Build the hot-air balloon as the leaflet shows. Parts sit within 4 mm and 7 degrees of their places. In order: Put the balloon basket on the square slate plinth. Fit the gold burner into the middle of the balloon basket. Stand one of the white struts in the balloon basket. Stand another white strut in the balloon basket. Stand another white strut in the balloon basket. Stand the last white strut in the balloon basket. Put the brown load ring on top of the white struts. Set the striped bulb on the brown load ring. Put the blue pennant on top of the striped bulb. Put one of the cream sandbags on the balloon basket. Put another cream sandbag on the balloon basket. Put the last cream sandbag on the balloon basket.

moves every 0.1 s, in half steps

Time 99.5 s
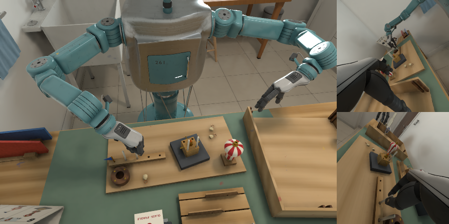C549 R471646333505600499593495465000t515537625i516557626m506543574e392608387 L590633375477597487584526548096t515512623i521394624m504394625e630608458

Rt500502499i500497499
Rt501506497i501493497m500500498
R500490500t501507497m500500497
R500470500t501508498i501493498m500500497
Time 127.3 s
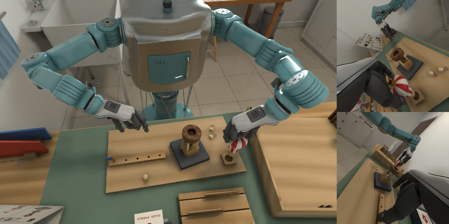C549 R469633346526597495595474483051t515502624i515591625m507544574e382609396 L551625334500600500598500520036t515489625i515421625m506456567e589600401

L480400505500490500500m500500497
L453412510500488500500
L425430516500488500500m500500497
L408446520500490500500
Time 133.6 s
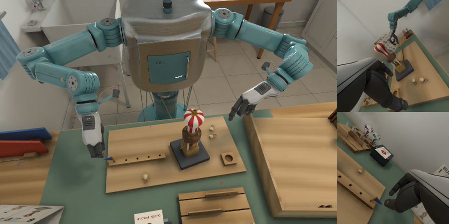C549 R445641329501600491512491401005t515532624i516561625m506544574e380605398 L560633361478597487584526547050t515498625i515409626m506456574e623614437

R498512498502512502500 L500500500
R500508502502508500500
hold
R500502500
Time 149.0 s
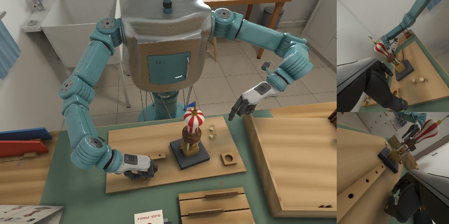C549 R479660316517598485597486518003t517533606i518558608m507544567e416622378 L560633361478597487584526547050t515498625i515409626m506456574e624613437

R501488508494502499500e475496507
R501476522485502496500
R502476546477504495500
R507484568471506494500
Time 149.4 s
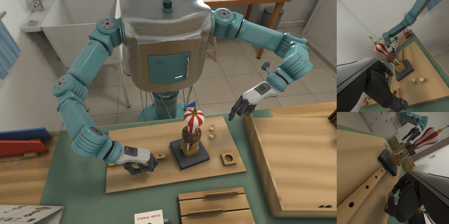C549 R479657320518595475597486517003t517533606i518558608m507544567e407623382 L560633361478597487584526547050t515498625i515409626m506456574e624613437

R516488579467506492500
R529490581466504490500
R544492575466504490500
R555494565467504492500
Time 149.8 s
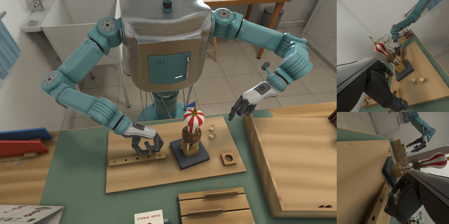C549 R485654336521585452598485516003t517533606i518558608m507544567e393627391 L560633361478597487584526547050t515498625i515409626m506456574e624613437

R562496558467504492500
R566496554467504492500
R565498552467504492500
R565498550467504494500
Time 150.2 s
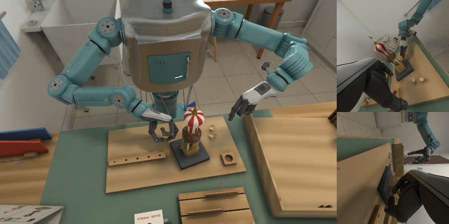C549 R497653346523572434597484517003t517533606i518558608m507544567e396635393 L560633361478597487584526547050t515498625i515409626m506456574e624613437

R558496545469504494500
R551496538471506494500
R542500525475504495500
R534502512481504496500
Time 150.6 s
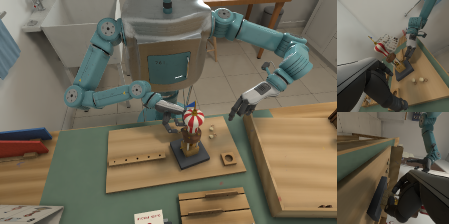C549 R510652355524553419597483517003t517533606i518558608m507544567e406648395 L560633361478597487584526547050t515498625i515409626m506456574e624613437

R522506501488502498500
R511506494492500499500
R503504494496500501500
hold
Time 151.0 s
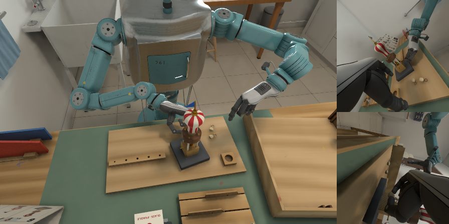C549 R513652354524547415597483518003t517533606i518558608m507544567e409651396 L560633361478597487584526547050t515498625i515409626m506456574e624613437

hold
R500500500
hold
R501502496500502500500
R501504492500504500500
R501504490500504500500
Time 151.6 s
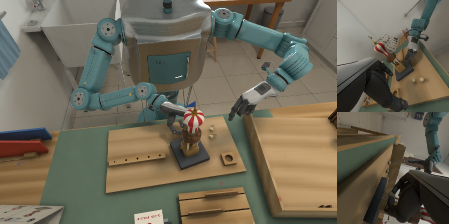C549 R513653353522547415597483516003t517533606i518558608m507544567e410651396 L560633361478597487584526547050t515498625i515409626m506456574e624613437

R503504492
R503504492
R503504492
R503504492
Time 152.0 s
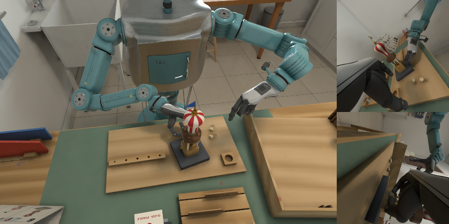C549 R514654351521547415597483515003t517533606i518558608m507544567e411652396 L560633361478597487584526547050t515498625i515409626m506456574e624613437

R503504492
hold
hold
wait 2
Ri500498499
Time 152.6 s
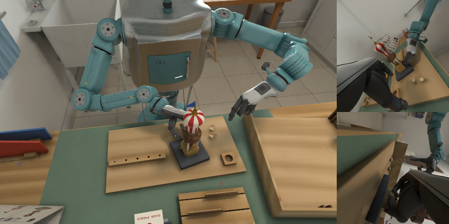C549 R514654350521547415597483515003t517533606i518558608m507544567e411651396 L560633361478597487584526547050t515498625i515409626m506456574e624613437

Rt501500500i500499500
Rt500499500i500501500
Rt500498501i500502500
Rt500497500i500503500
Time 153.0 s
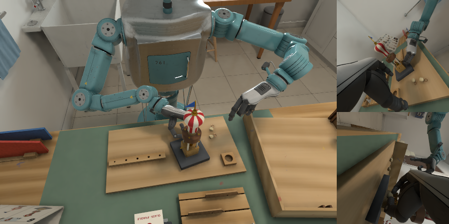C549 R514654350521547415597483515004t518532606i518559608m507544567e411651396 L560633361478597487584526547050t515498625i515409626m506456574e624613437

Rt499494501i499507500m500500503
Ri499507500m500500505
Rt499497500m500500505
Rt500499499m500500504
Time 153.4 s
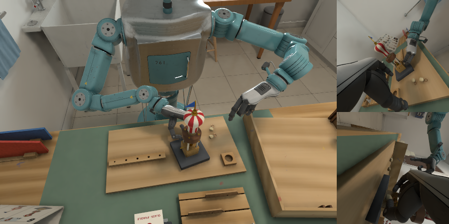C549 R514654350521547415597483515013t517527607i517566608m507544571e411651396 L560633361478597487584526547050t515498625i515409626m506456574e624613437

hold
hold
Rm500500501
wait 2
R496490513
